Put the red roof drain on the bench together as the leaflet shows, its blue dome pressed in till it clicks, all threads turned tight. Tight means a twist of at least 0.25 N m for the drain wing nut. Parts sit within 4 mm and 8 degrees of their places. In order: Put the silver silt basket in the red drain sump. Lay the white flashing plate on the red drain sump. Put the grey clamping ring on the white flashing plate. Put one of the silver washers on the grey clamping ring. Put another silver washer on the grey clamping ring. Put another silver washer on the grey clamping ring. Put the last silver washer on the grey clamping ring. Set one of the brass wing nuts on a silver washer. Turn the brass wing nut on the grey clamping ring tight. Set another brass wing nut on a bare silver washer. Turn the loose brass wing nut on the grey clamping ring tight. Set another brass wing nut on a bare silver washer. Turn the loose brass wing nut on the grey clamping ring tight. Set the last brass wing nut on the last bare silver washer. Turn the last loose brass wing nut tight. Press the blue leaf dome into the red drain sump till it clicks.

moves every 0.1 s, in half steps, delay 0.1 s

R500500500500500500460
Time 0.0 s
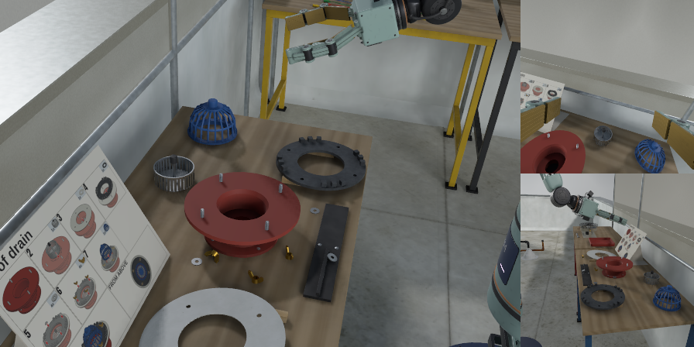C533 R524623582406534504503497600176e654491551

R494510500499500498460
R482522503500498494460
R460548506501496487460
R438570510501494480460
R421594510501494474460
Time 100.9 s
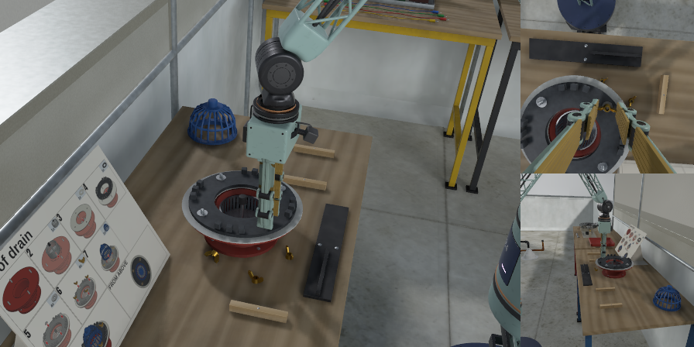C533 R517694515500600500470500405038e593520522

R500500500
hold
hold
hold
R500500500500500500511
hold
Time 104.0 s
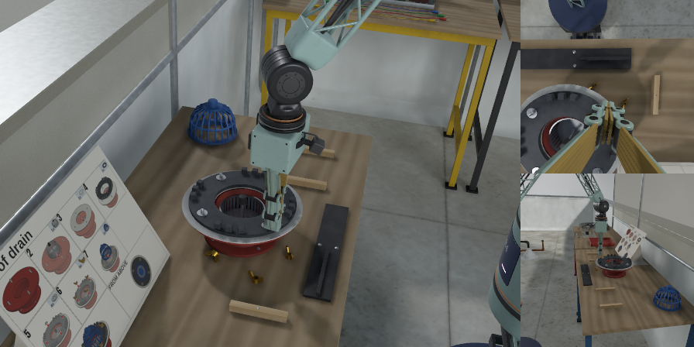C533 R517695508500600501462501408000e594519517

R453502551
R483502564499504503500
R516500560500504504500
R546500543500506504500
R564500517
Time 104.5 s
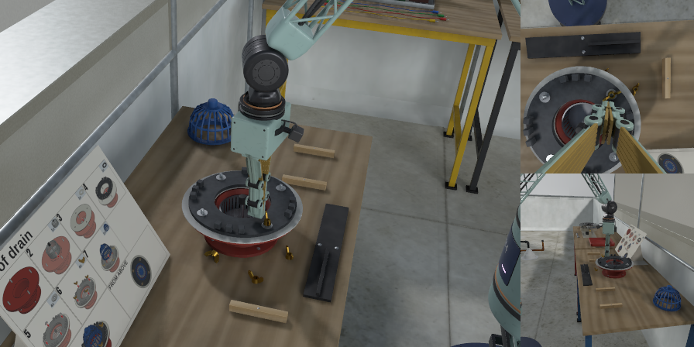C533 R512695521500600500458500409000e589523524

R572498486503504501500
R562500460501504497500
R533500439501506497500
R500500436
R469502445501504497500
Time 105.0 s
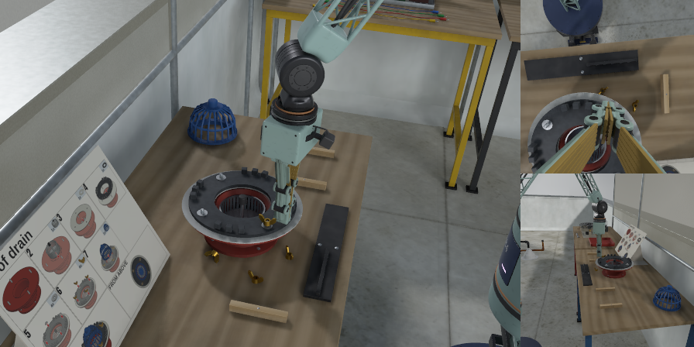C533 R525695514498600500454499411000e597517522

R445500467499504498500
R432502500497506499500
R433500527
R449500553498504501500
R478502563499504503500
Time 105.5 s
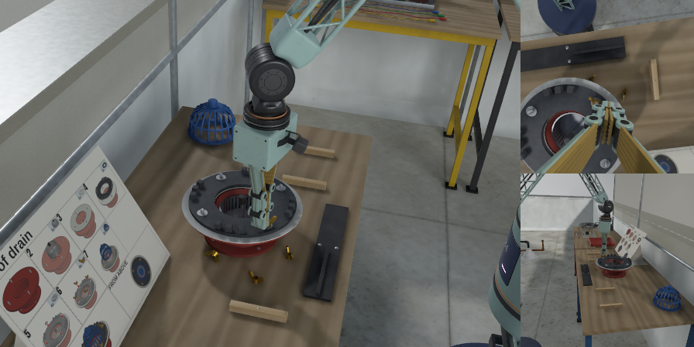C533 R511695512501600501451501413000e590522518

R516502560499506503500
R544500545
R564500517501504502500
R570498487503506501500
R561500456
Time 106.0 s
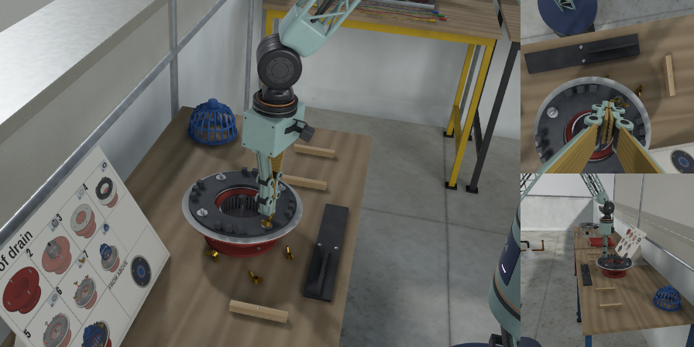C533 R518696522499600499447499415000e592520526

R536500440502504499500
R502502435501504497500
R474502446499504496500
R445500467499504496500
R433500497499504498500
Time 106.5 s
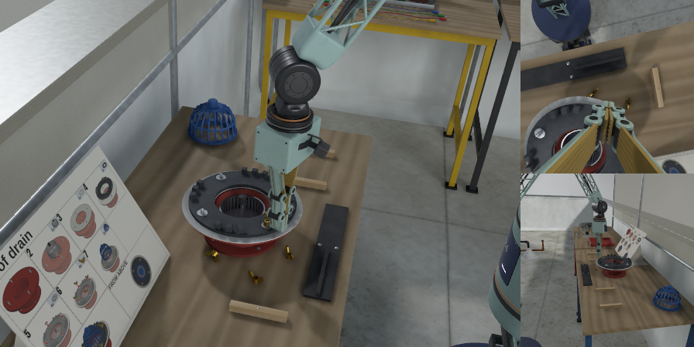C533 R521696509499600501443500418000e596518518

R433502527498506501500
R450502550
R477500566499504503500
R510500562499504503500
R543500546501506502500
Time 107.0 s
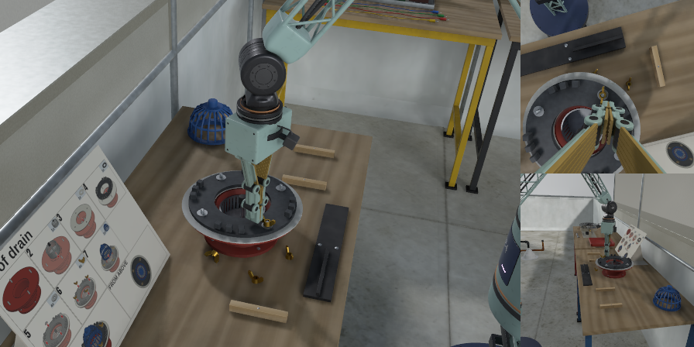C533 R510696518501600500440500420000e588524522

R563500520501506502500
R569498485
R559500459503504501500
R537500439502504499500
R506500434501506497500
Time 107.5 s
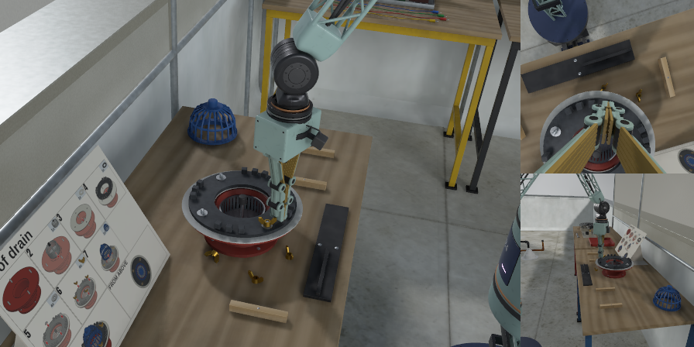C533 R524696517498600500436499423000e596518524

R473502444
R449502465499504496500
R433502497497504499500
R435500526498506501500
R457502550
